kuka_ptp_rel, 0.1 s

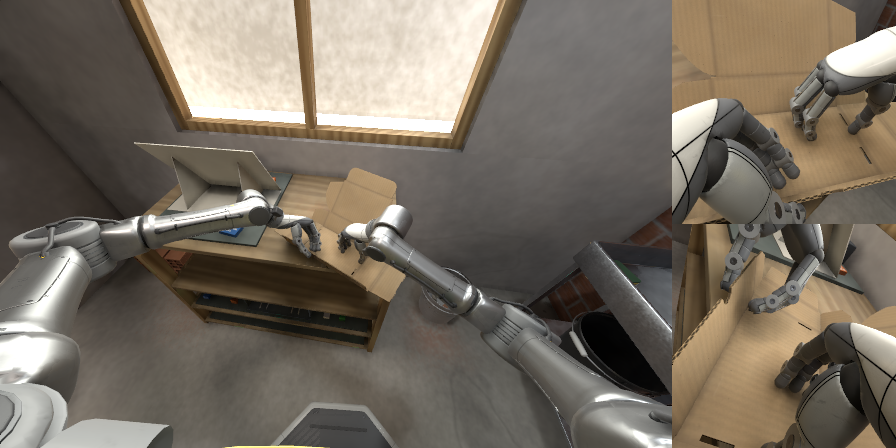R joints 34 25 -45 109 37 -73 16, 595 -20 798, -3 3 -100, 68 74 0, 56, tips 12 13 134, 25 83 135, 7 88 134, -11 86 131. L joints 53 55 -65 105 91 -43 33, 584 105 829, -47 -44 -77, -83 53 20, 21, tips 15 -26 134, 25 -64 136, 6 -63 136, -11 -66 131. Torso joints 694. Base. Head 3 45. Camera 135 5 1396, 71 4 -71, 6 -100 0

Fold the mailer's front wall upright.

R: SET_thumb({thumb_x -0.1, thumb_y -2.5, thumb_z 0.1})
R: SET_index({index_x -0.3, index_y 3.3, index_z -0.3})
R: SET_middle({middle_x 0.0, middle_y 2.3, middle_z 0.0})
R: SET_ring({ring_x 0.0, ring_y 5.1, ring_z 0.1})
L: PTP_REL {A1 0.25, A2 -0.14, A3 -0.08, A4 -0.23, A5 0.15, A6 -0.41, A7 0.00}
L: GRIP(14.4)
L: SET_index({index_x 0.0, index_y 1.6, index_z 0.0})
L: SET_middle({middle_x 0.0, middle_y 1.9, middle_z 0.1})
L: SET_ring({ring_x 0.0, ring_y 1.7, ring_z 0.0})
